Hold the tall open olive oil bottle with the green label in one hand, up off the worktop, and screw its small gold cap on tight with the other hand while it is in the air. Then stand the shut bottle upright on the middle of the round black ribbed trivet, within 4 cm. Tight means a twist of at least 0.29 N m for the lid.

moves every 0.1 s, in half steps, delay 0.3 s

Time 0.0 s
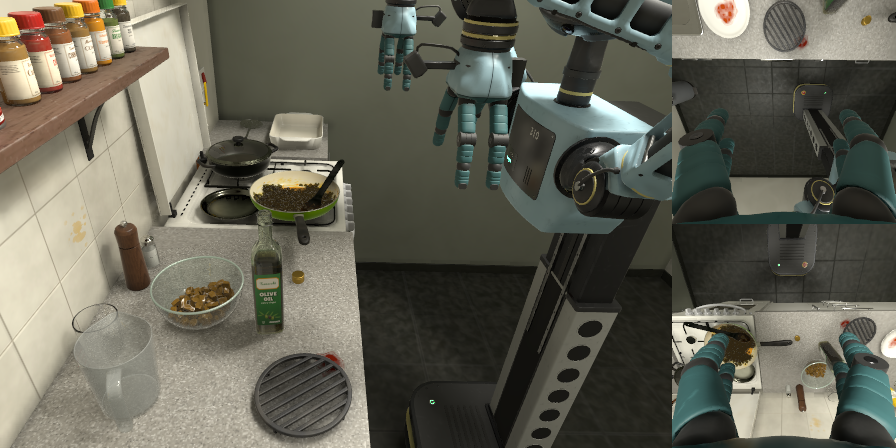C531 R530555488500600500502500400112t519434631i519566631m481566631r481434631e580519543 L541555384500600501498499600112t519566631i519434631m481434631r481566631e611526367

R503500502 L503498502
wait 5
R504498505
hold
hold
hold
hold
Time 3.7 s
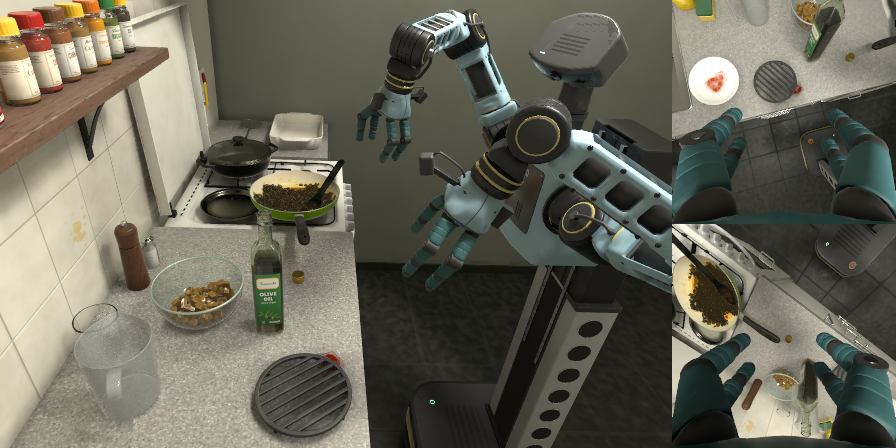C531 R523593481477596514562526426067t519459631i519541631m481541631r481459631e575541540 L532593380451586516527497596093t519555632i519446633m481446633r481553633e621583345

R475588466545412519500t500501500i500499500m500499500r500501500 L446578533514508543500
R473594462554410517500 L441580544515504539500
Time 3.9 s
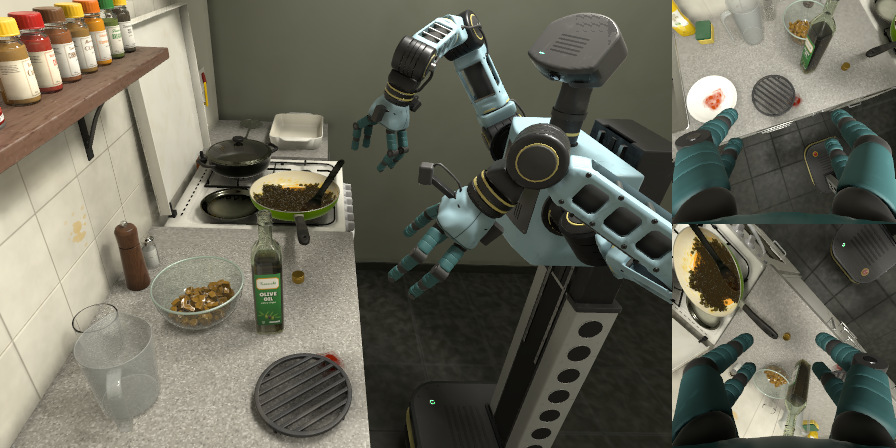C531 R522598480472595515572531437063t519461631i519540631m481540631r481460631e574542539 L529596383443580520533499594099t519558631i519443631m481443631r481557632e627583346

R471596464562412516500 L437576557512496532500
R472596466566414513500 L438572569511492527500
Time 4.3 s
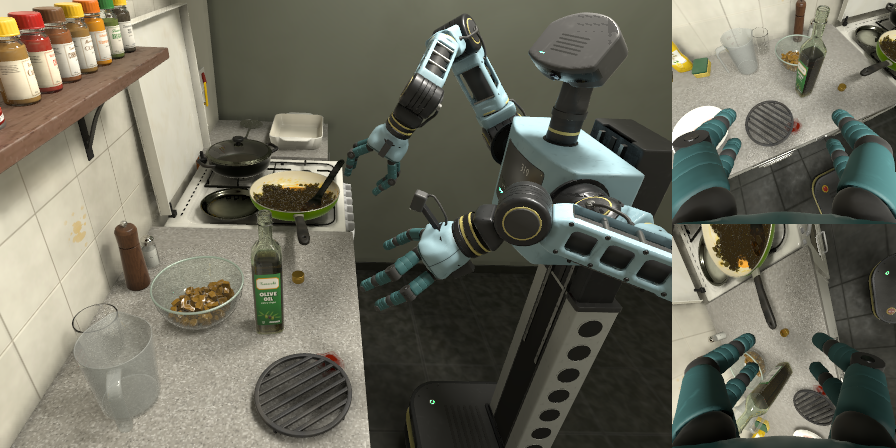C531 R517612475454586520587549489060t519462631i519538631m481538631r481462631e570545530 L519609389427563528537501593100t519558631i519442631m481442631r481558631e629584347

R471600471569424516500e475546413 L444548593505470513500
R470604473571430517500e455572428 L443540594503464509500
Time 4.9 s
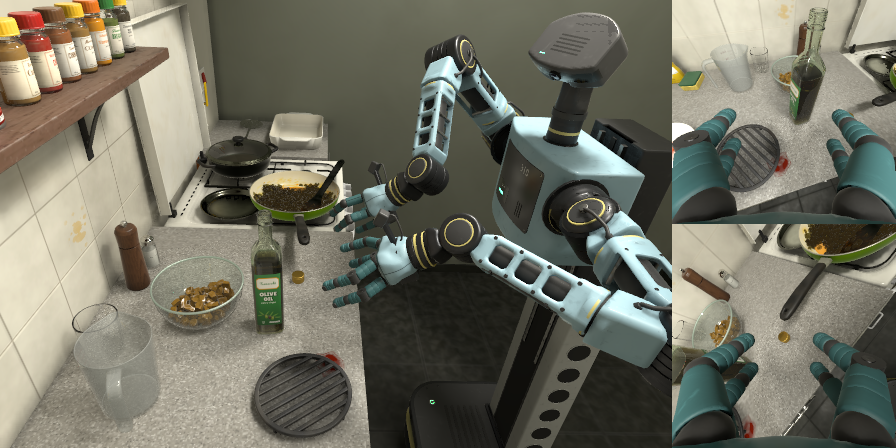C531 R508637466428564527559537572060t519462631i519538631m481538631r481462631e561557510 L503624410416551517520501598100t519558631i519442631m481442631r481558631e597607346

R454596500545474516500e459628482 L452536574500466500500e392546598
R452580506533482512500e468612500 L456536557499472502500e417506576
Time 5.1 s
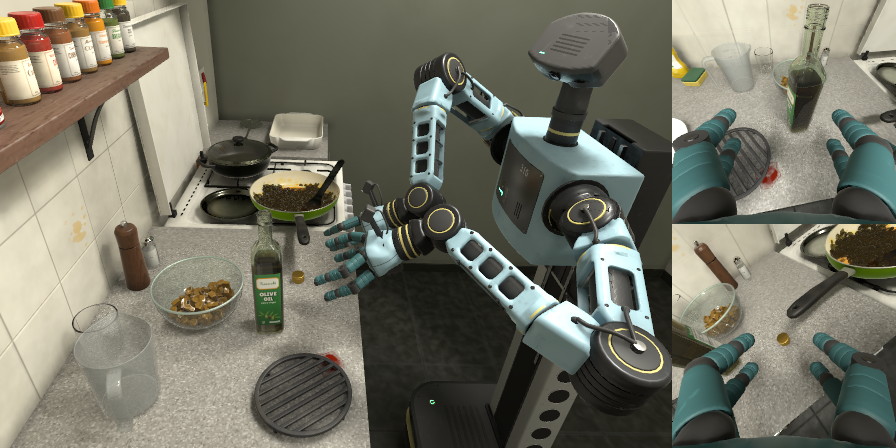C531 R504647465421555527545522586060t519462631i519538631m481538631r481462631e556568506 L498627418414550507508500600100t519558631i519442631m481442631r481558631e583617354

R456556511519488508500e475586515 L465532534e447484546
R462536513e480564523 L472526517500488500500e467478524
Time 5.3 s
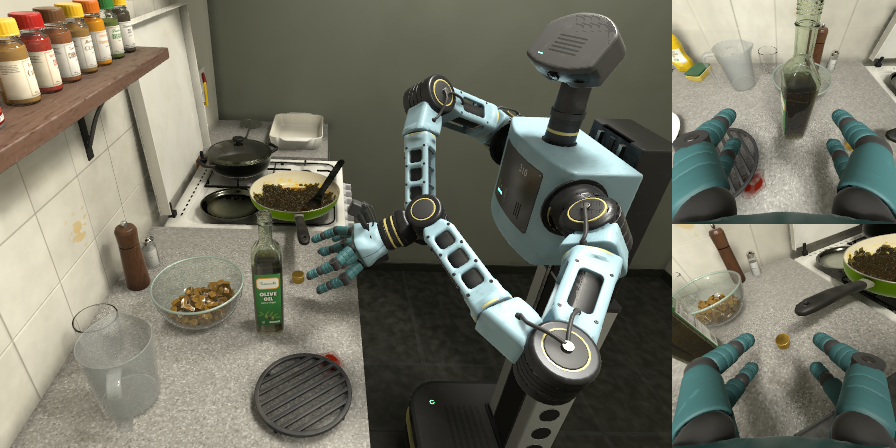C531 R500656464416546528536509593060t519462631i519538631m481538631r481462631e552579503 L493630426414550498497500600100t519558631i519442631m481442631r481558631e572622363

R475520512e485544526 L482518502e486488510
R484508509e488530521 L491510499e492492504
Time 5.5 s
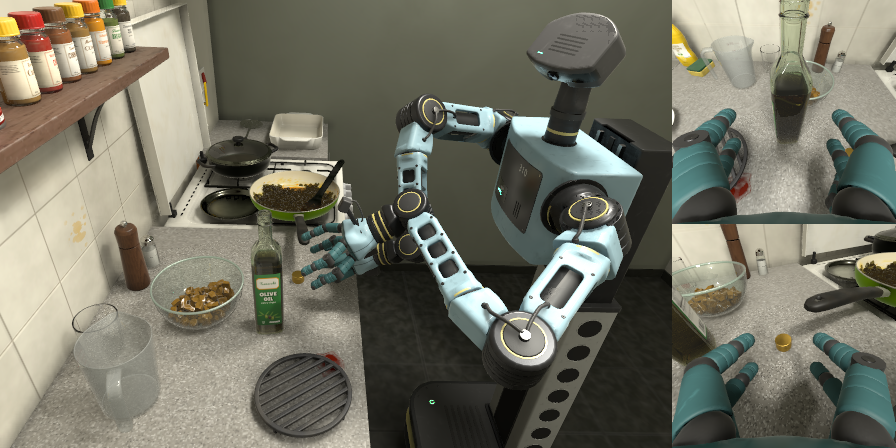C531 R496662464413541528531502595060t519462631i519538631m481538631r481462631e550588504 L489633431414550491490500600100t519558631i519442631m481442631r481558631e567621368

R494502505499500502500
L500502500
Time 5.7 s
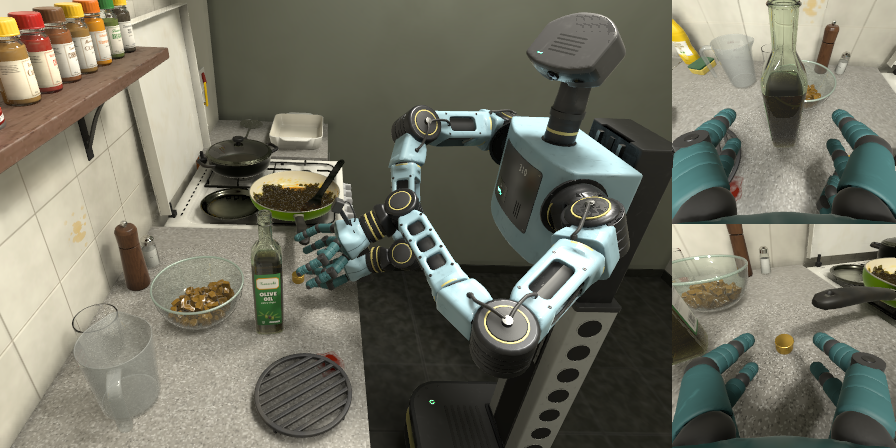C531 R493665465412540527529500596060t519462631i519538631m481538631r481462631e548591506 L487635432414550489487500599100t519558631i519442631m481442631r481558631e565619369

hold
hold
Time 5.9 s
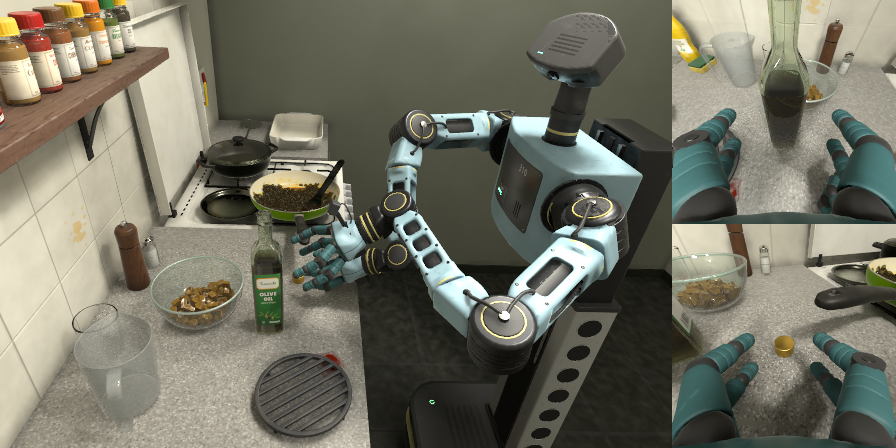C531 R491666466412539527529500596060t519462631i519538631m481538631r481462631e548593508 L486636432414550488487500599100t519558631i519442631m481442631r481558631e565619369

hold
hold
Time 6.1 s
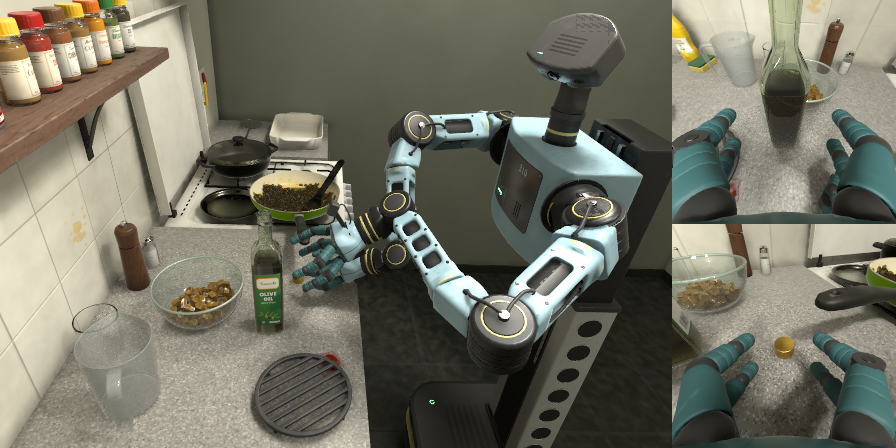C531 R491666466412539527529500596060t519462631i519538631m481538631r481462631e548593508 L486636432414550488486500599100t519558631i519442631m481442631r481558631e565619369

hold
L503498502
L505498503
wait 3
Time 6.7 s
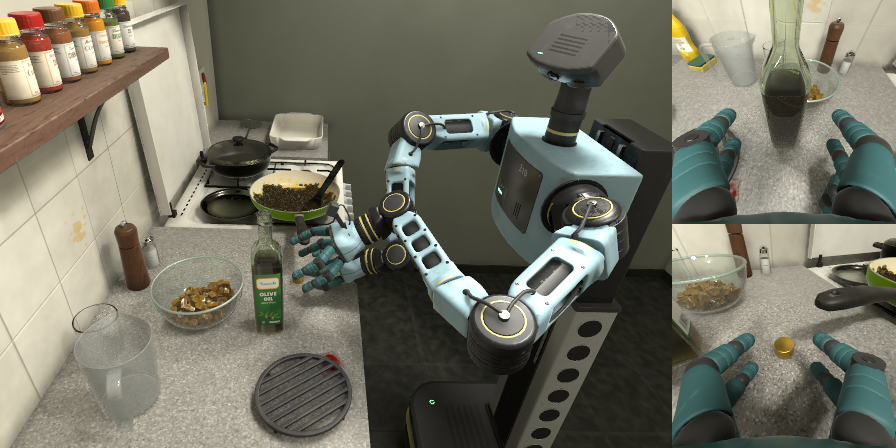C531 R491666466412539527529500596060t519462631i519538631m481538631r481462631e548593508 L486636432414550488486500599100t519558631i519442631m481442631r481558631e565619369

R495500504t500505500i500496500m500496500r500504500 L494500501t500495500i500505500m500505500r500495500
R486504507i500495500m500495500r500505500e495516511 L484504499i500502500m500502500r500498500
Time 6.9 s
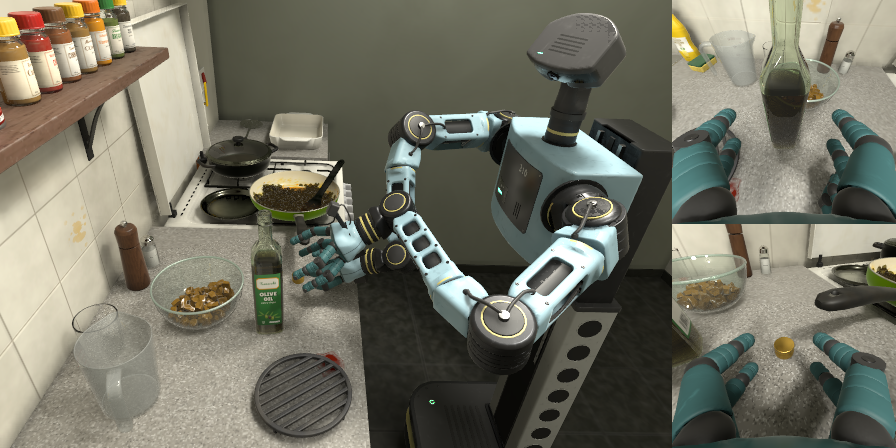C531 R491666466412539527529500596060t519462631i519538631m481538631r481462631e548593508 L486636432414550488486500599100t519558631i519442631m481442631r481558631e565619369

R472508513t500505500e492526519 L466512496t500490501i500516502m500516502r500484502
R463510516t500505500i500495500m500495500r500505500e491538528 L453518495t500496500i500505500m500505500r500495500e490492508
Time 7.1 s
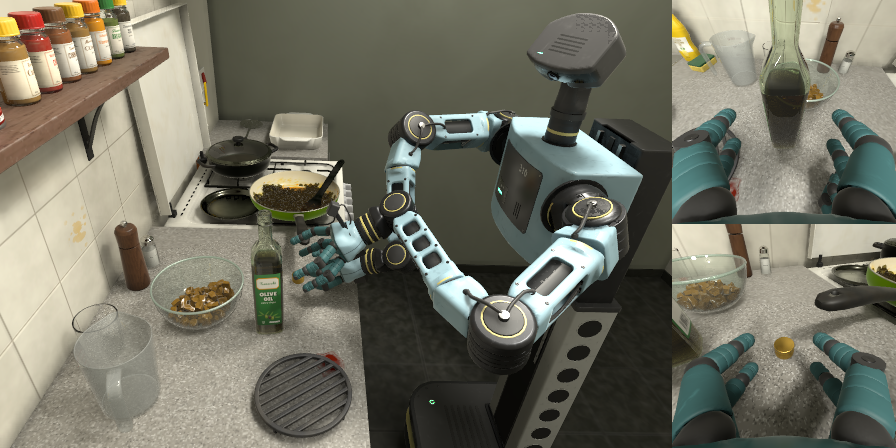C531 R491666466412539527529500596059t519463631i519538631m481538631r481462631e548593508 L486636432414550488486500599098t519557631i519443631m481443631r481557631e565619369

R460514516500500500500t500505500i500495500m500495500r500505500e492542526 L447524496t500496500i500504500m500503500r500496500e487492513
R460514516t500502499i500497499m500497499r500503499e494536520 L448524494t500497500i500501499m500501499r500498499e487492513
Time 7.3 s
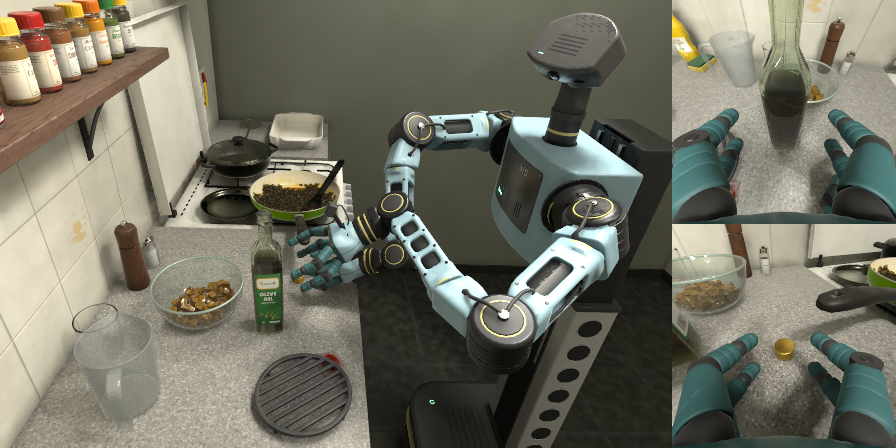C531 R489666467412539527529500596052t519466631i519534631m481534631r481466631e547595509 L483637431414550488486500599089t519552631i519447632m481447632r481553631e564619370

R469512513t500505499i500491498m500491498r500509498 L453524495t500488500i500518500m500518500r500482500e488496514
R479508510t500502499i500496499m500496499r500504499 L458522494t500498500i500502500m500502500r500498500e488496514
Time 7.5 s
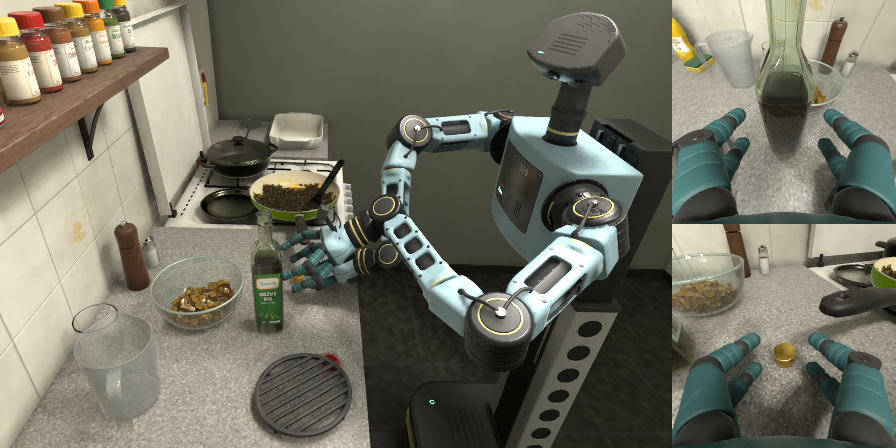C531 R485668468412539527530500596046t519470631i519532631m481532631r481468631e546598511 L479639431414550488486500599082t519549631i519451632m481451632r481549632e563618371

Rt500506500i500492499m500492499r500508499 L469518496t500491499i500515499m500514499r500486499e490496510
Rt500499501i500502501m500502501r500498501 L478512497t500505499i500493499m500493499r500507499e492496509
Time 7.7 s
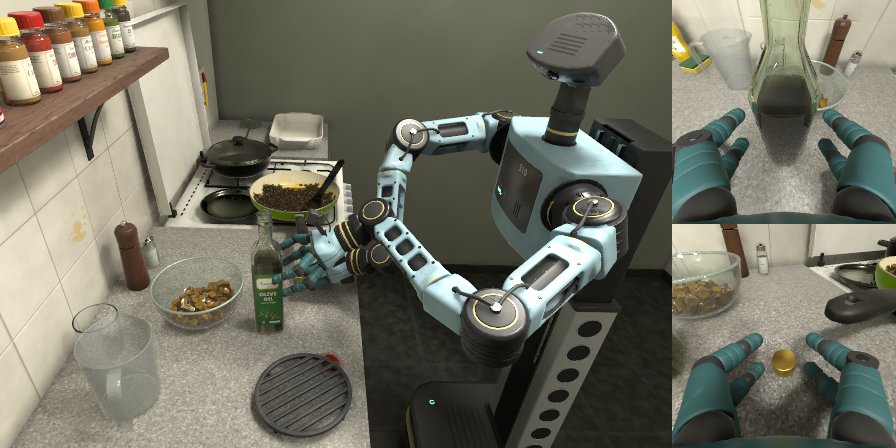C531 R482669469412539528530500595042t519471631i519529631m481529631r481471631e546601513 L474642430414550488486500599074t519545632i519455632m481455632r481544632e562618372

L490506500m500494499
Lt500506500r500509499
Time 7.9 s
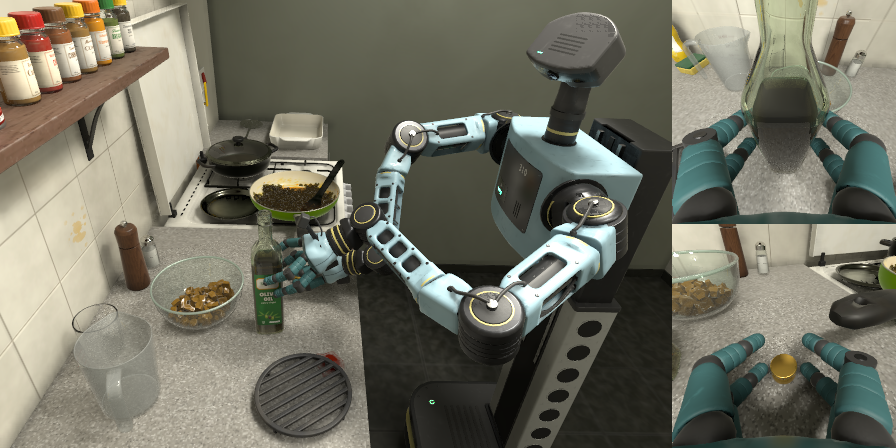C531 R480670469412539527530500596036t519474630i519526630m481525630r481475630e546601513 L471643430414550488486500599066t519542631i519460632m481460632r481540632e561617373

Lr500505500
L502498501r500502500
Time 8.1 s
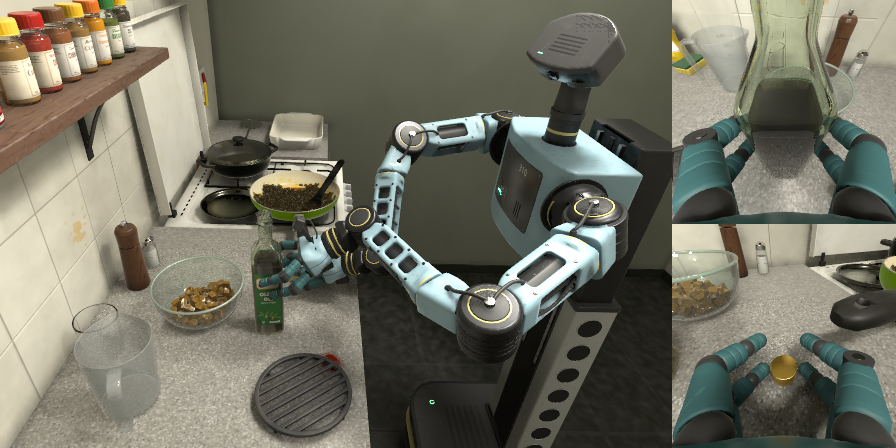C531 R480670469412539527529500596037t519473631i519526631m481526631r481474631e546601513 L469644429414550488486500599071t519544631i519458631m481457631r481543631e561617373

hold
hold
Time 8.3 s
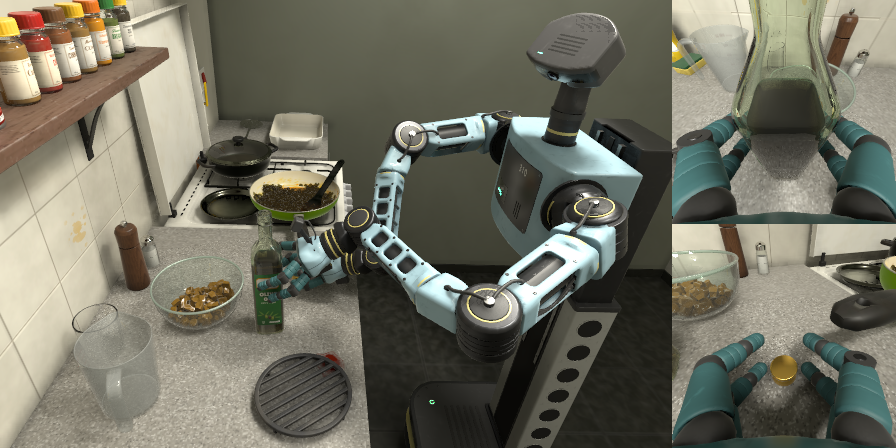C531 R480670469412539527529500596040t519472631i519528631m481528631r481472631e546601513 L469644429414550488486500599077t519547631i519454631m481454631r481547631e561617373

Rt500505500i500495500m500495500r500505500 Lt500494500i500505500m500505500r500495500
hold
Rt500505500i500495500m500495500r500505500 Lt500495500i500505500m500505500r500495500
Rt500505500i500495500m500495500r500505500 Lt500495500i500505500m500505500r500495500
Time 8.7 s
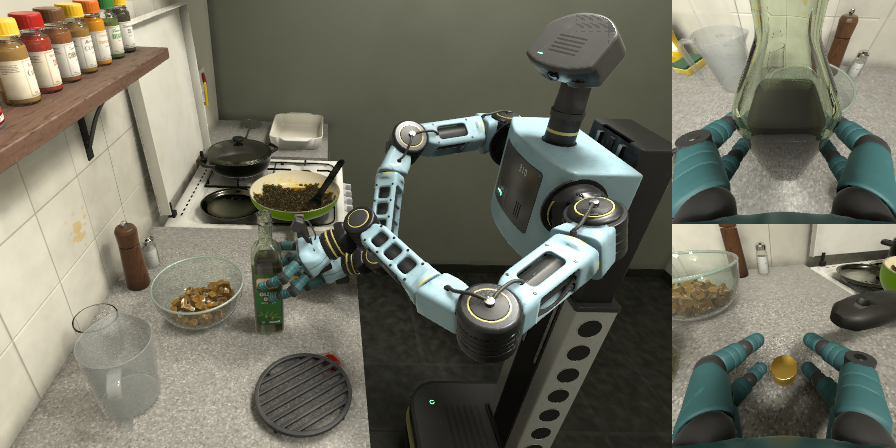C531 R480670469412539527529500596038t519473631i519527631m481527631r481473631e546601513 L469644429414550488486500599075t519545631i519454631m481455631r481546631e561617373

Rt500503499i500496499m500496499r500504499 Lt500495500i500505500m500505500r500495500
Rt500505498i500492497m500491497r500509497 Lt500495500i500505500m500505500r500495500
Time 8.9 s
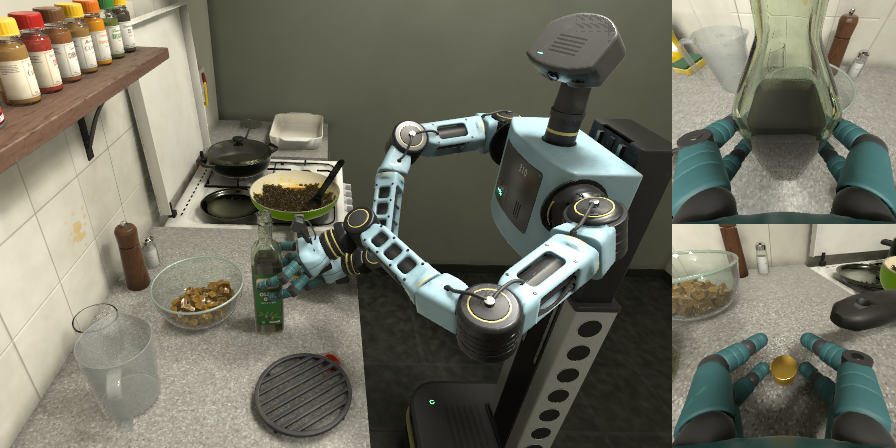C531 R480670469412539527529500596031t519477631i519524631m481524631r481476631e546601513 L469644429414550488486500599067t519541631i519458631m481458631r481543631e561617373

Rt500507497i500488496m500486495r500514495 Lt500500501i500505500m500505500r500495500
Rt500507497i500489496m500486495r500514495 Lt500501500i500505500m500505500r500495500
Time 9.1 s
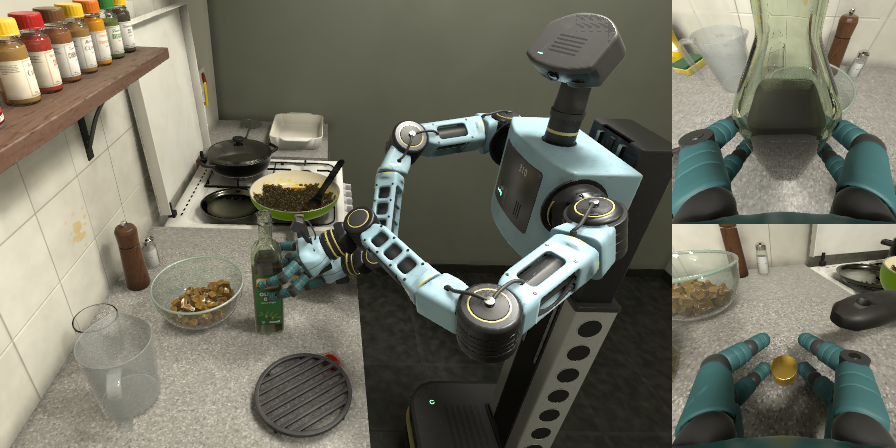C531 R480670469412539527529500596026t519479631i519521631m481523631r481477631e546601513 L469644429414550488486500599062t519539631i519460631m481461631r481540631e561617373

Rt500504499 Lt500499500i500501500m500501500r500499500
Ri500497499 Lt500485498i500520497m500520497r500479497
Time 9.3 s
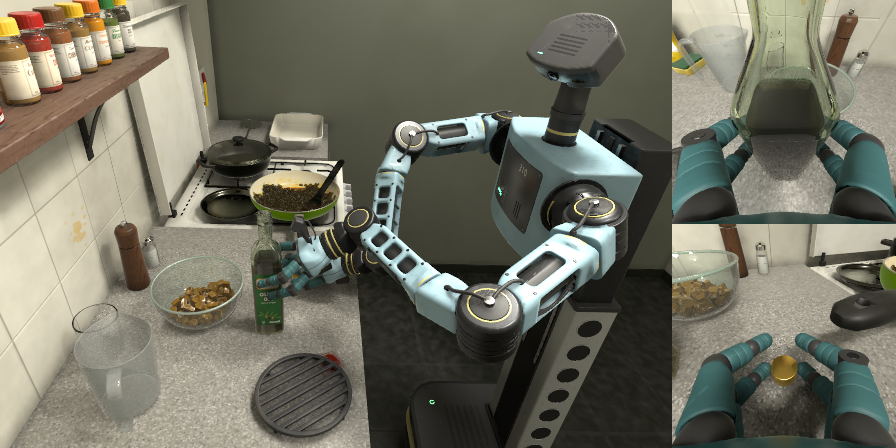C531 R480670469412539527529500596017t519483629i519516629m481522631r481478631e546601513 L469644430414550488487500599059t519538631i519463631m481463631r481539631e561617373

Rm500487496 Lt500472493i500539487m500539487r500460487
Rt500494503i500510505m500498501r500502501 Lt500464487i500550476m500550476r500448476
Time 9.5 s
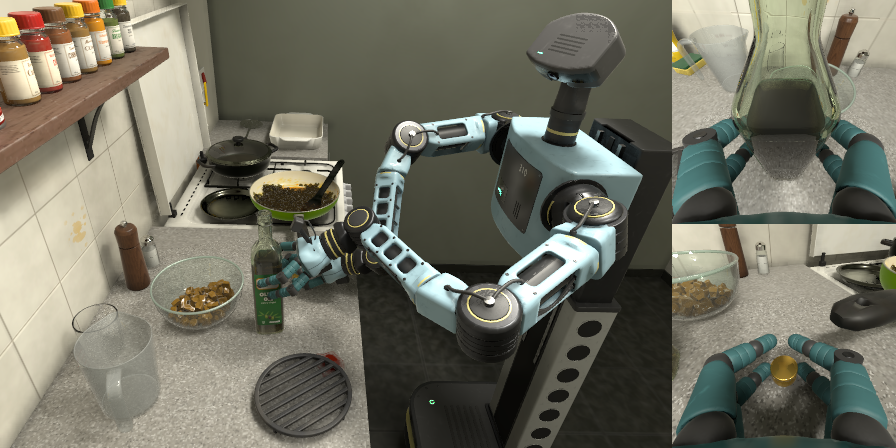C531 R480670469412539527529500596007t519487628i519510627m481521630r481478631e546601513 L469644429414550488486500599059t519539631i519463631m481464631r481539631e561617373

Rr500503501 Lt500465488i500550476m500550476r500449477
Rm500497500
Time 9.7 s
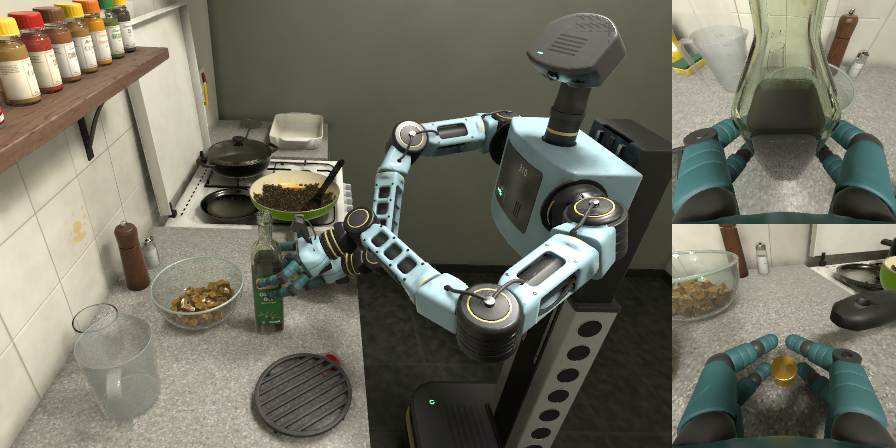C531 R480670469412539527529500596006t519487628i519509627m481521630r481478631e546601513 L469644430414550488486500599055t519536631i519465631m481465631r481537631e561617373

Ri500504501m500496500r500505500 Lt500467489
Rm500495499r500505499
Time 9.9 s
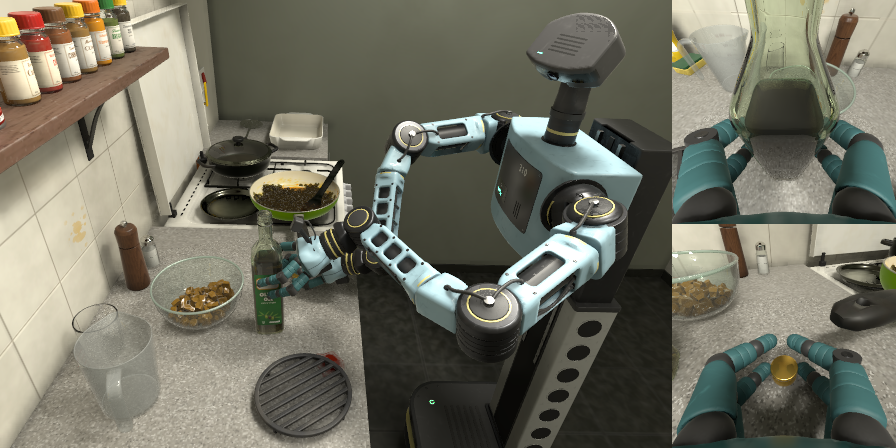C531 R480670469412539527529500596017t519482631i519515630m481523632r481477632e546601513 L469644430414550488486500599054t519535630i519465631m481465631r481536631e561617373

Rm500494499
Rr500506498
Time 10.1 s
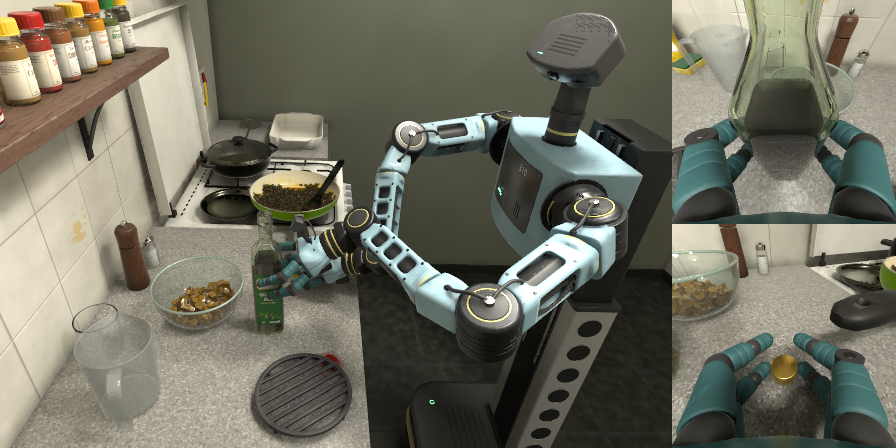C531 R480670469412539527529500596021t519481631i519518631m481523632r481478632e546601513 L469644430414550488486500599054t519535630i519465631m481465631r481536631e561617373

Rm500493499
R509496501m500493498r500507498
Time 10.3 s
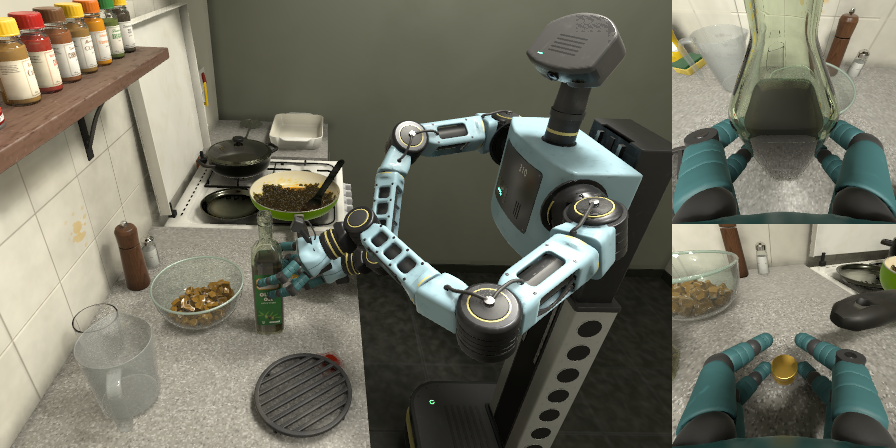C531 R480670469412539527529500596022t519481631i519519631m481523632r481478632e546601513 L469644430414550488486500599054t519535630i519465631m481465631r481536631e561617373

R518490498m500492498r500507498
R532482493
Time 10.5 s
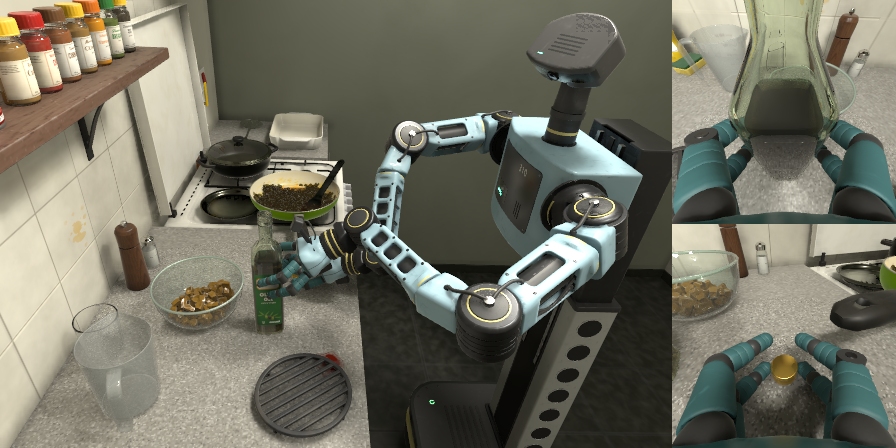C531 R480670469412539527529500596022t519481631i519519631m481522632r481478632e546601513 L469644430414550488486500599054t519535630i519465631m481465631r481536631e561617373

R547472488m500492497r500508497
R563460482m500491497
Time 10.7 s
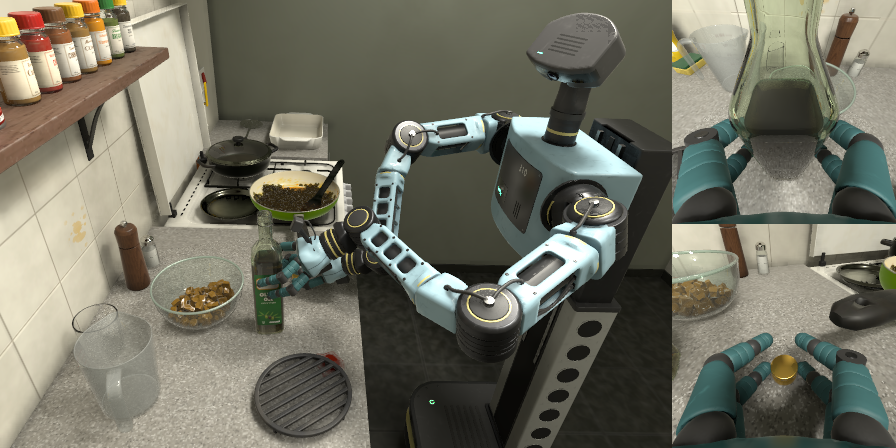C531 R481669469412539527529500596022t519481631i519519631m481522632r481478632e546601513 L469644430414550488486500599054t519535630i519465631m481465631r481536631e561617373

R574446480502498501500r500509497
R578434485500494500500m500491497
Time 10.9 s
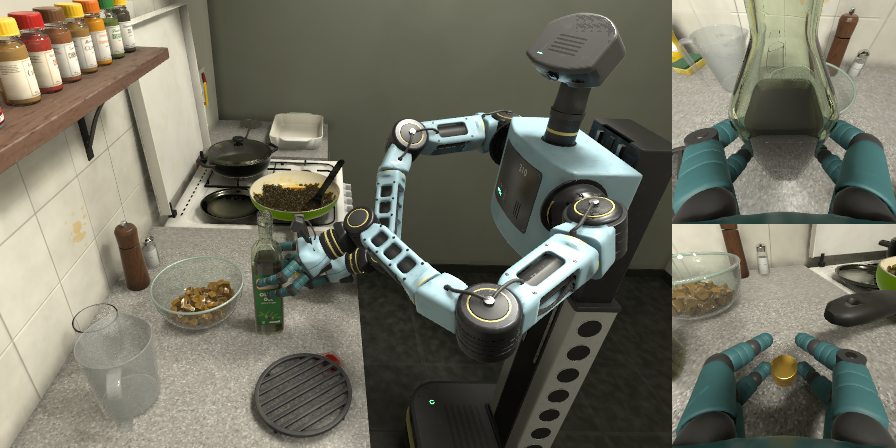C531 R485667468412539527529500596022t519481631i519519631m481522632r481478632e546599513 L469644430414550488486500599054t519535630i519465631m481465631r481536631e561617373

R571424495500486500500m500490497r500510497
R557416512500478500500 L502494501
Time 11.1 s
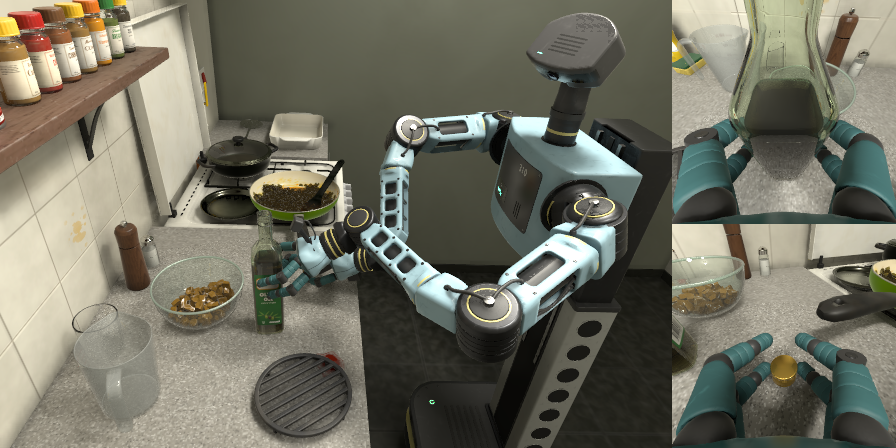C531 R491663466412539526529500596022t519481631i519519631m481522632r481478631e546596513 L469644430414550488486500599054t519535630i519465631m481465631r481536631e561617373

R544412528502468501500r500511497 L503488502
R532410539502460501500m500489497 L504476505
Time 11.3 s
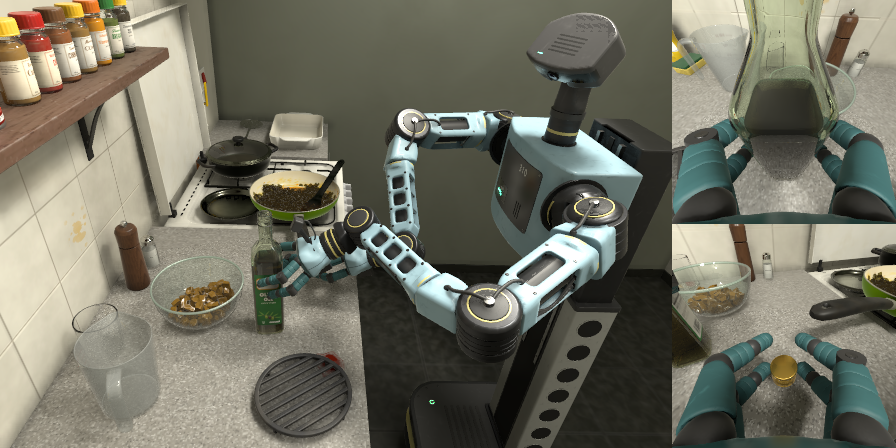C531 R497657465411539523525500597022t519481631i519519631m481521631r481478631e546591515 L469644429414550488486500599054t519535630i519465631m481465631r481536631e561617373

R527408545500456500500r500512496 L509462511499502502500
R525408548500454500500 L522452525501508503500
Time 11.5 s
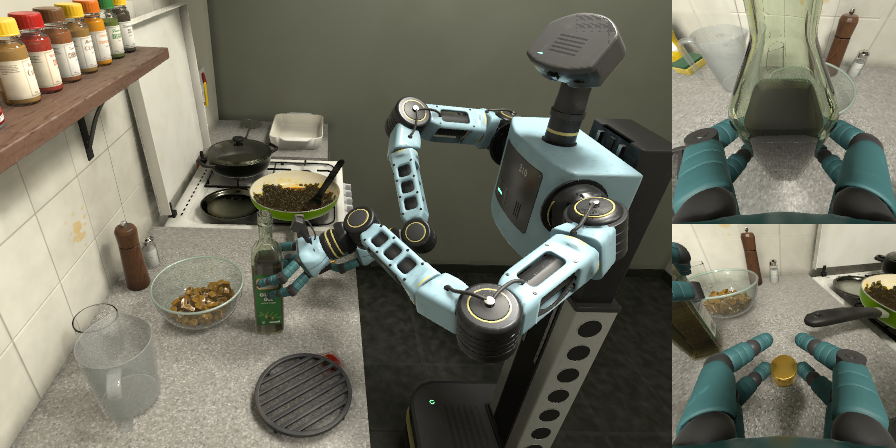C531 R501650467409539516517500599022t519481631i519519631m481521631r481478631e546584520 L469644429415551488486500599054t519535630i519465631m481465631r481536631e561617373

R525408548500454500500m500488497r500513496 L537450537499514502500
R524408550500452500500e567430640 L554458556499522502500
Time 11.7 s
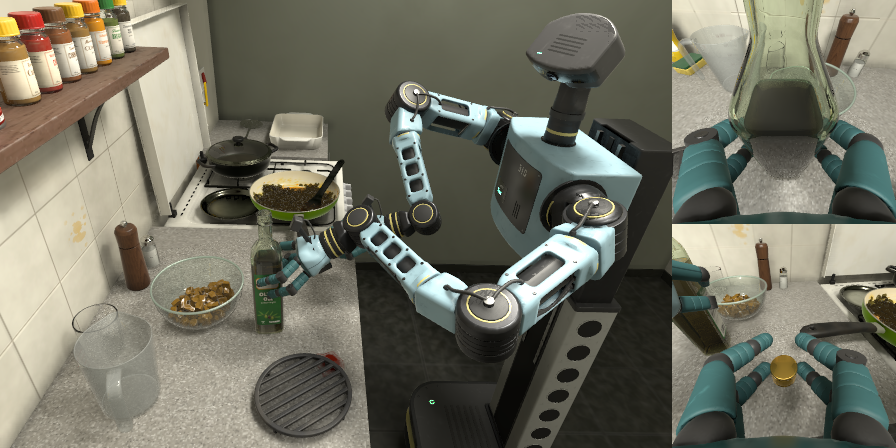C531 R503643470408539504504500600022t519481631i519519631m481521631r481478631e547577530 L469642430414550488487500599054t519535630i519465631m481465631r481535631e561616373

R522408549500452500500m500487496r500513496 L565466571499530502500
R522410549500452500500r500514496 L575474585500536500500
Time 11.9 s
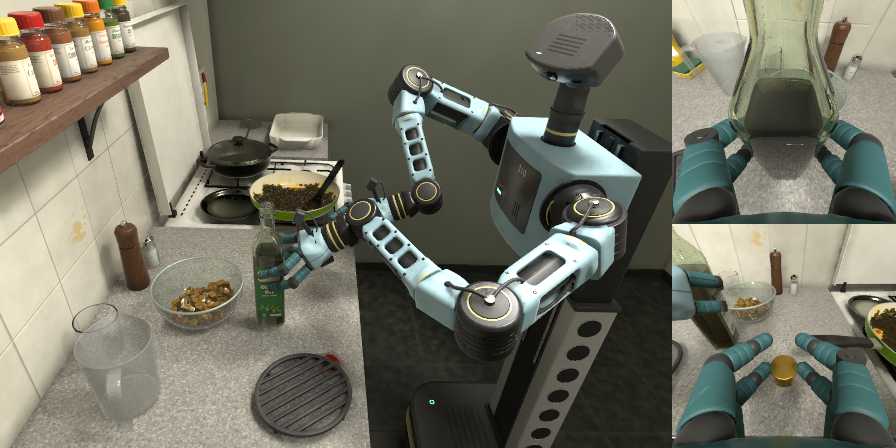C531 R505635473409539491490500600022t519481631i519519631m481522632r481478631e551570541 L471639432414550491490500600054t519535630i519465631m481465631r481535631e561615373

R523410547500452500500e602504659 L581480591500538500500
R523410547500450500500m500486496e611536657 L584480593500538500500
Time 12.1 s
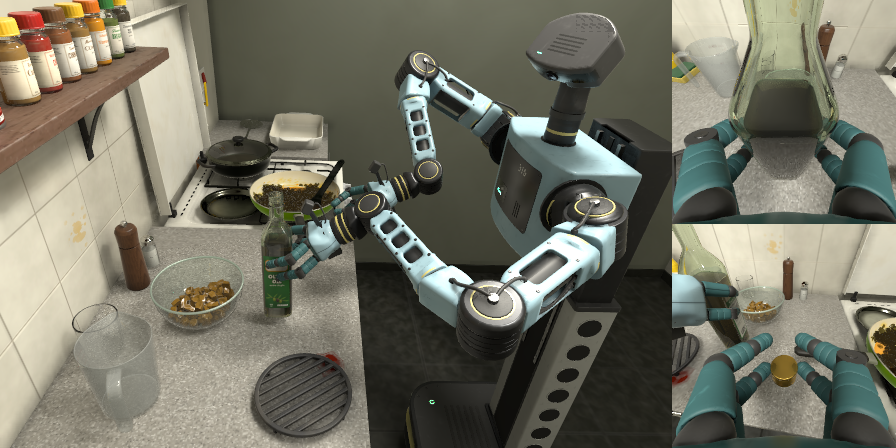C531 R506628477411540479477500597022t519481631i519519631m481522632r481478631e557564553 L476636438413550498498500600054t519535630i519465631m481465631r481535631e561614372

R522410546500450500500r500515496e612556641 L585482596500540500500
R522408546499450502500e611558614 L583482595500540500500
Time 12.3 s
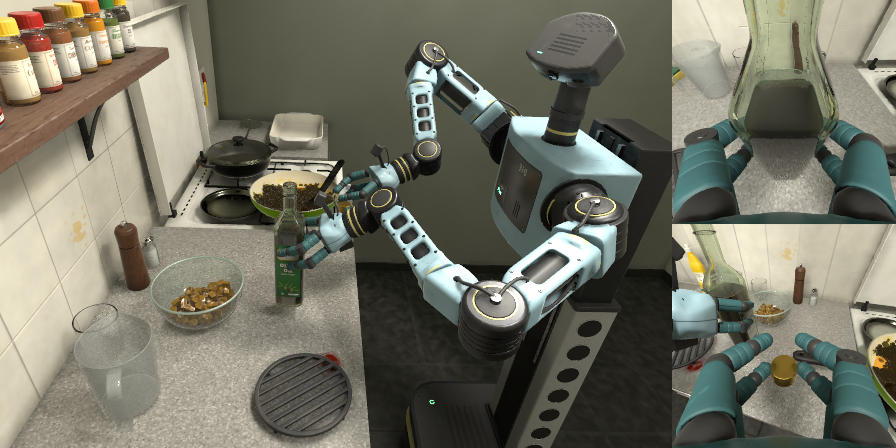C531 R508620481415540467464500593022t519481631i519519631m481522632r481479631e566562566 L483634445414550507509500600054t519535630i519465631m481465631r481535631e561614371

R520408545499450502500m500485495e603550587 L582482592500540500500
R520406542499450502500r500516495e589546565 L579484587500536500500
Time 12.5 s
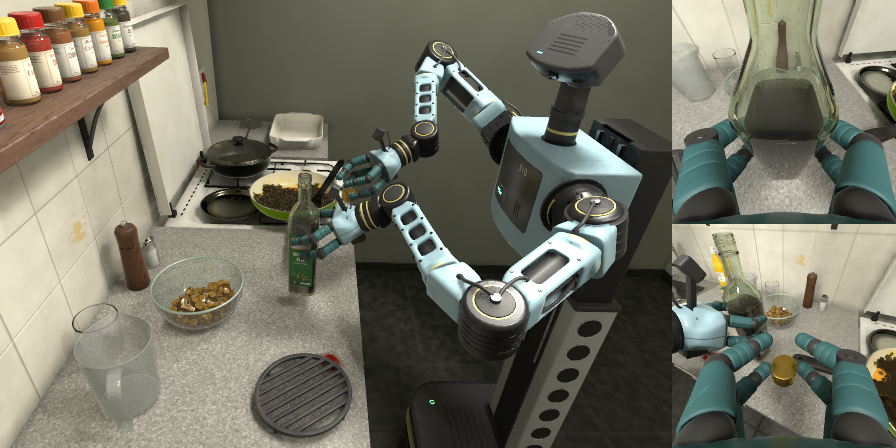C531 R510613485420541455451499587022t519481631i519519631m481522632r481479631e575567579 L490633454415550517520500598054t519535630i519465631m481465631r481535631e561614372

R516404540496450502500e563550545 L576484581502534501500
R514406533496450502500m500484495e535550531 L562486566502526501500
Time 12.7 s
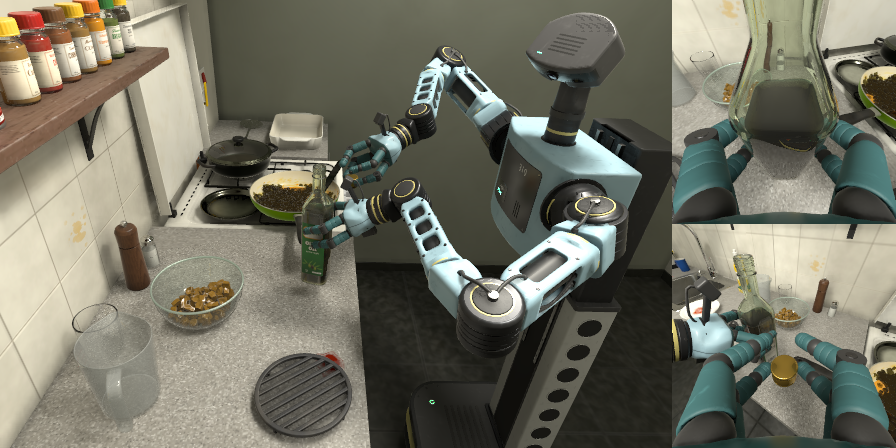C531 R512606488428541445439499579022t519481631i519519631m481522632r481479632e584571587 L496632462417550526531501595054t519535630i519465631m481465631r481535631e560614373

R510410524496450502500 L549486553500520500500
R506420509496452502500m500483494r500517494 L531490533
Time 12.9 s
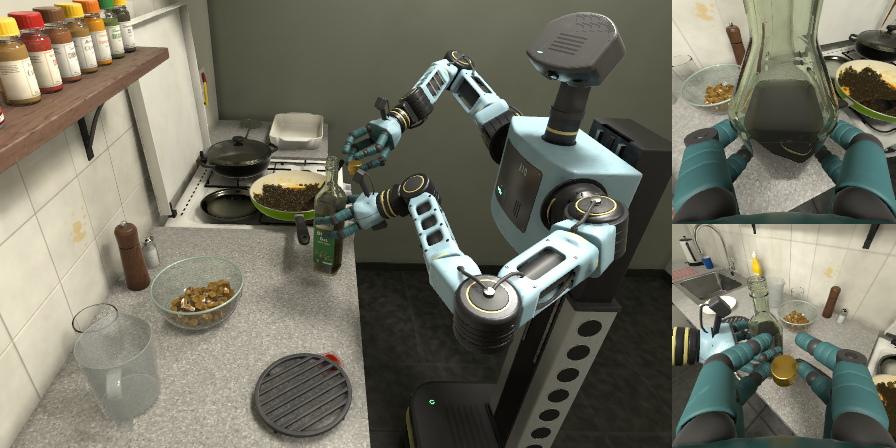C531 R514599492436541435428499570022t519481631i519519631m481522632r481479632e591575591 L503631469420550535540501592054t519535630i519465631m481465631r481535631e559614375

R502428497496454502500 L519492518500506500500
R500440490497462501500
